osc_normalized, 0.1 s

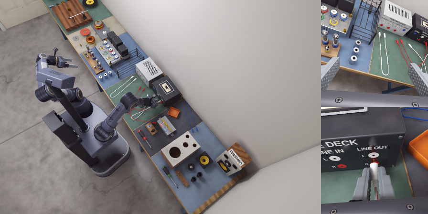R 587 -229 83, 72 -14 -68, -19 -98 0, 11. L 209 358 388, 76 -24 -61, -5 -95 31, 110. Base. Camera -70 -846 1779, 34 30 -89, 72 -69 4

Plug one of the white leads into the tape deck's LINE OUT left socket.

[0.016, -0.002, 0.001, 0.000, 0.000, 0.000, 0.99, 0.000, 0.000, 0.000, 0.000, 0.000, 0.000, -1.00, 0.000, 0.000, 0.000]
